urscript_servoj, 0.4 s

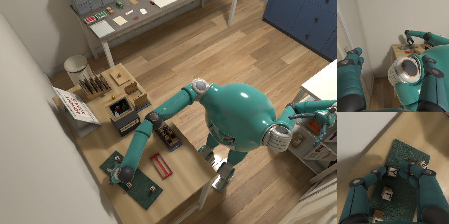R joints 116 35 -84 38 -114 99 -7, 704 -280 43, 11 -57 -82, -85 -47 22, 28, tips 0 -23 145, 12 22 146, -12 22 147. L joints -44 -4 133 129 5 92 -126, 0 302 311, 94 -32 -9, -32 -95 -2, 126, tips 0 75 145, 12 -74 147, -12 -74 147. Torso joints 403. Base. Camera 761 248 1245, -37 -41 -84, -70 71 -3
servoj([2.0188, 0.6063, -1.4631, 0.6598, -1.9907, 1.7259, -0.1277]) # right
rq_move(199) # right
set_thumb([0.000, -0.023, 0.145]) # right
set_index([0.012, 0.022, 0.146]) # right
set_middle([-0.012, 0.022, 0.147]) # right
servoj([-0.7619, -0.0731, 2.3251, 2.2444, 0.0788, 1.6019, -2.2030]) # left
rq_move(0) # left
set_thumb([0.000, 0.075, 0.145]) # left
set_index([0.012, -0.074, 0.147]) # left
set_middle([-0.012, -0.074, 0.147]) # left
set_torso([0.403])
set_base([0.000, 0.000, 0.0000])

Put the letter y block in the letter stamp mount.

servoj([2.0164, 0.6025, -1.4611, 0.6497, -1.9877, 1.7236, -0.1341]) # right
rq_move(232) # right
set_thumb([0.000, -0.014, 0.145]) # right
set_index([0.012, 0.012, 0.147]) # right
set_middle([-0.012, 0.012, 0.147]) # right
set_base([0.000, 0.000, -0.0005])
